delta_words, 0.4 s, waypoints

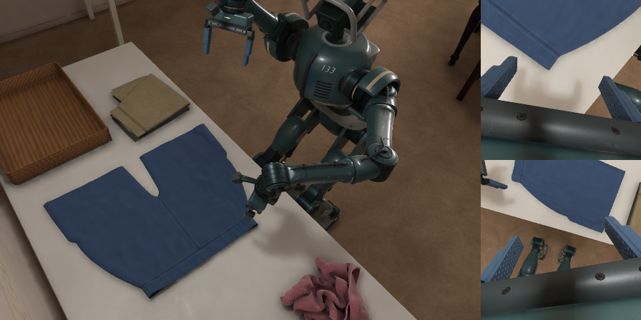R -26 661 934, -13 95 -29, -91 -1 41, 110. L 62 974 651, -20 94 28, 44 -17 88, 110. Base. Camera 1886, 2 77 64, 100 -2 0

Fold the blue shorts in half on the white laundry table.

R right 0 L left 19 down 51 near 10 tipnear 16 cw 23 tipright 7
